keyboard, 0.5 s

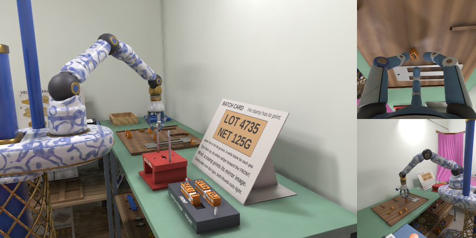R -126 346 1597, 0 100 -1, 97 0 -25, 34, tips 0 -25 147, 22 12 147, -22 13 147. Base. Camera 422, -1 18 98, 100 3 0

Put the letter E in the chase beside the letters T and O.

> d1 f17 s1
